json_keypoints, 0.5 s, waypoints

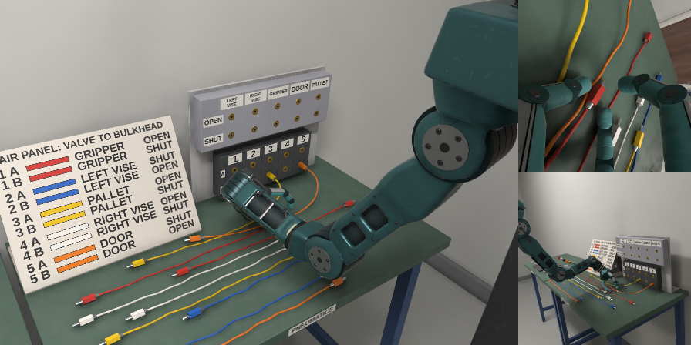R 561 -63 27, 1 -83 -56, -87 -29 41, 37, tips 0 -26 152, 22 13 153, -25 14 152. Base. Camera -265 531 739, 74 -45 -50, -50 -86 5
{"arm": {"points": [560.6, 36.0, 93.8, 586.1, -55.2, 14.8, 536.8, -71.5, 38.2], "thumb": [0.0, -26.0, 152.2], "index": [22.3, 12.9, 152.5], "middle": [-24.7, 14.3, 152.5]}, "base": [0.0, 0.0, 0.000]}

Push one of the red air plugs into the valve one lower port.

{"arm": {"points": [561.1, 33.0, 81.7, 579.1, -60.7, 6.2, 544.8, -72.0, 22.5], "thumb": [0.0, -18.1, 152.2], "index": [13.6, 7.7, 152.6], "middle": [-16.8, 9.4, 152.0]}, "base": [0.3, 0.0, 0.000]}
